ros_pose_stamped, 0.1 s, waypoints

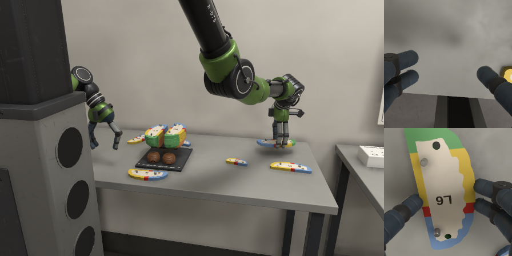R 605 -514 52, 0 0 -100, -98 -18 0, 52, tips 0 -35 145, 12 34 147, -12 34 147. L 365 98 82, 0 0 -100, 0 -100 0, 62, tips 0 40 145, 12 -39 146, -12 -39 147. Base. Camera -474 -390 452, 93 19 -32, 20 -98 0
right_pose: {position: {x: 0.6050, y: -0.5139, z: 0.0523}, orientation: {x: 0.769, y: -0.639, z: 0.001, w: 0.001}}
right_gripper: {position: 0.0524}
right_thumb: {thumb_x: 0.0000, thumb_y: -0.0353, thumb_z: 0.1449}
right_index: {index_x: 0.0115, index_y: 0.0342, index_z: 0.1465}
right_middle: {middle_x: -0.0115, middle_y: 0.0343, middle_z: 0.1468}
left_pose: {position: {x: 0.3648, y: 0.0979, z: 0.0821}, orientation: {x: 1.000, y: -0.001, z: -0.002, w: 0.000}}
left_gripper: {position: 0.0617}
left_thumb: {thumb_x: 0.0000, thumb_y: 0.0399, thumb_z: 0.1454}
left_index: {index_x: 0.0115, index_y: -0.0388, index_z: 0.1463}
left_middle: {middle_x: -0.0115, middle_y: -0.0390, middle_z: 0.1465}
base: {forward: 0.0000, left: 0.0000, turn_left: 0.000}

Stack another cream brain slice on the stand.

right_pose: {position: {x: 0.6048, y: -0.5141, z: 0.0569}, orientation: {x: 0.770, y: -0.638, z: -0.004, w: 0.007}}
right_gripper: {position: 0.0382}
right_thumb: {thumb_x: 0.0000, thumb_y: -0.0225, thumb_z: 0.1424}
right_index: {index_x: 0.0115, index_y: 0.0228, index_z: 0.1445}
right_middle: {middle_x: -0.0115, middle_y: 0.0224, middle_z: 0.1448}
left_pose: {position: {x: 0.3645, y: 0.0977, z: 0.0872}, orientation: {x: 1.000, y: -0.001, z: -0.001, w: 0.001}}
left_gripper: {position: 0.0616}
left_thumb: {thumb_x: 0.0000, thumb_y: 0.0402, thumb_z: 0.1454}
left_index: {index_x: 0.0115, index_y: -0.0384, index_z: 0.1468}
left_middle: {middle_x: -0.0115, middle_y: -0.0388, middle_z: 0.1470}
base: {forward: 0.0001, left: -0.0001, turn_left: 0.000}
